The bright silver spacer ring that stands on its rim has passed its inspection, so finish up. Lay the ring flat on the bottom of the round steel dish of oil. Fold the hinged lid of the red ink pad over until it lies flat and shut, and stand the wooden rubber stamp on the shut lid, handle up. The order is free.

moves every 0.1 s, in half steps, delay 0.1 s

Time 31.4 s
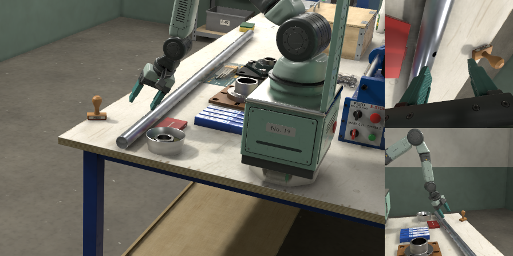C523 R468678719456588518412462469064e513548695

R463492502513468491500
R462492503515468490500
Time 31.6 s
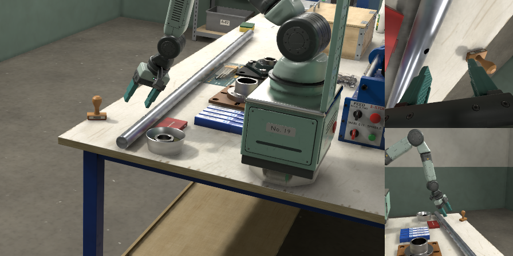C523 R464677720457588518416467457064e512549694

R461492506516468492500
R462492505516468492500
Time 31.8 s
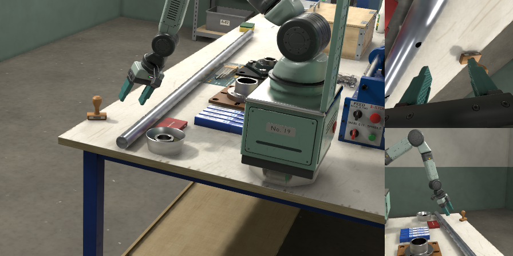C523 R460676720457589518421473445064e511549692

R462492505516470492500
R460492504516468492500
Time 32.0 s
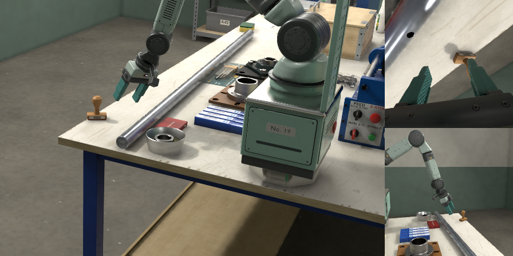C523 R455675721458589519427479434064e510550691

R460492504514468493500
R461492506514468493500
